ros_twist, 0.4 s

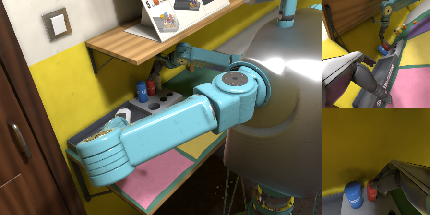R 631 -59 120, 38 46 -80, 78 -63 1, 0, tips 19 41 124, 17 49 125, 6 43 71. L 459 244 117, 27 -26 -93, -68 63 -37, 96, tips 15 12 123, 21 -106 124, 4 -106 125. Base. Camera -217 738 813, 57 -57 -60, -75 -66 -9

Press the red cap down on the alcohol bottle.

right_twist: {linear: {x: -0.002, y: 0.002, z: 0.040}, angular: {x: 0.00, y: 0.00, z: 0.00}}
right_gripper: {position: 0.000}
right_thumb: {thumb_x: 0.004, thumb_y: 0.031, thumb_z: -0.022}
right_index: {index_x: 0.005, index_y: -0.028, index_z: -0.023}
right_middle: {middle_x: 0.000, middle_y: 0.000, middle_z: -0.009}
left_twist: {linear: {x: 0.000, y: 0.000, z: 0.000}, angular: {x: 0.00, y: 0.00, z: 0.00}}
left_gripper: {position: 0.096}
left_thumb: {thumb_x: 0.000, thumb_y: 0.000, thumb_z: 0.000}
left_index: {index_x: 0.000, index_y: 0.000, index_z: 0.000}
left_middle: {middle_x: 0.000, middle_y: 0.000, middle_z: 0.000}
cmd_vel: {linear: {x: 0.000, y: 0.000}, angular: {z: 0.000}}
